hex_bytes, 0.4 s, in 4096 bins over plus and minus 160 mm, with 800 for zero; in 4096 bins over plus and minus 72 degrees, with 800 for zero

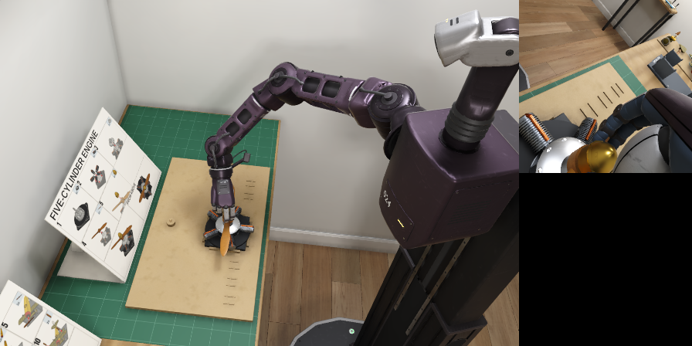R -37 1072 837, 0 100 1, 16 1 -99, 23, tips 11 21 104, 20 56 105, 5 56 105, -9 35 48, -18 34 43. Base. Camera 1179, 4 73 68, 100 -5 0

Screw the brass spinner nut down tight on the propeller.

7FC80B7FE7F9803D92E67800800800800800800800800800800800800800800800800800800
